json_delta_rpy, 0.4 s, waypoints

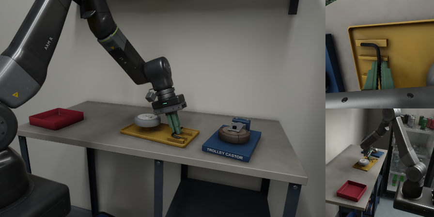R 504 -300 25, -4 -34 -94, 9 94 -34, 5. Base. Camera -221 -540 324, 89 36 -27, 38 -92 2

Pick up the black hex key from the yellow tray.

{"arm": {"position": {"x": 0.1, "y": -11.1, "z": 28.3}, "rotation": {"roll": 2.3, "pitch": -4.4, "yaw": -5.6}, "grip": 0.00}, "base": {"forward": -0.1, "left": 0.0, "turn_left": 0.0}}
